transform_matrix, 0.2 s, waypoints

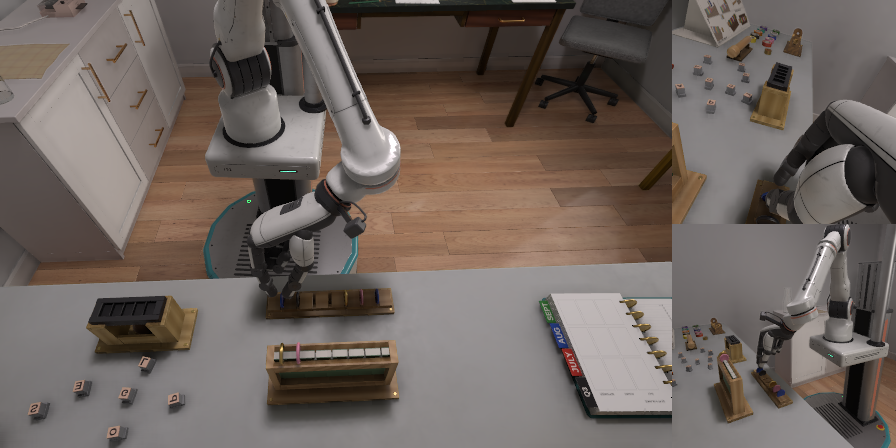R 562 146 63, 34 -8 -94, -6 -100 6, 0, tips 21 52 176, 23 81 178, 9 62 105, -14 57 94, -31 55 84. Camera 888 264 657, -63 -3 -78, -4 100 0
matrix: 0.938 -0.060 0.342 0.562 -0.036 -0.996 -0.076 0.146 0.345 0.058 -0.937 0.063; gripper: 0.000; thumb: 0.021 0.052 0.176; index: 0.023 0.081 0.178; middle: 0.009 0.062 0.105; ring: -0.014 0.057 0.094; little: -0.031 0.055 0.084

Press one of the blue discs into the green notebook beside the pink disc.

matrix: 0.938 -0.060 0.343 0.563 -0.036 -0.996 -0.076 0.145 0.346 0.058 -0.936 0.051; thumb: 0.022 0.052 0.176; little: -0.030 0.055 0.084
